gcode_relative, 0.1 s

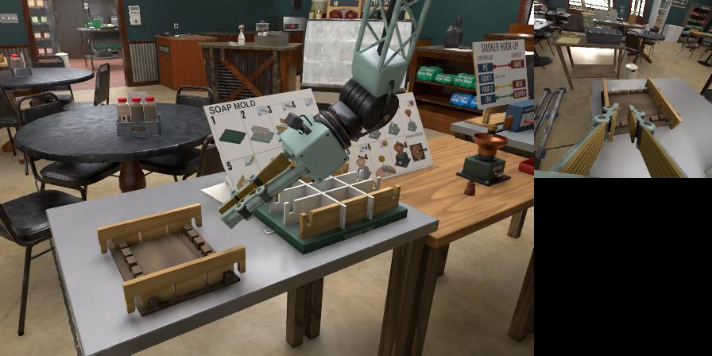R 765 -10 138, 25 75 -61, 95 -30 2, 23. Base. Camera 117 308 510, 79 -48 -38, -52 -85 1

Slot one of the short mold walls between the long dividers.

G91 G1 X-5.5 Y16.1 Z-2.0 A-0.1 B0.3 C3.9 S23.0
